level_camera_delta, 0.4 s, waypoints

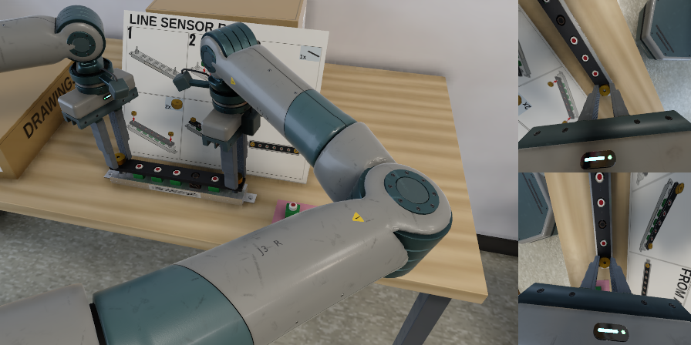R -42 547 567, 0 100 0, 41 0 91, 24. L -279 547 621, 0 100 0, -58 0 -81, 24. Camera 604, 0 69 73, 100 -1 0

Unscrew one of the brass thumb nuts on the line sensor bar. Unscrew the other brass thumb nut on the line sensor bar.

R500499501500427500490 L499499500500381500476
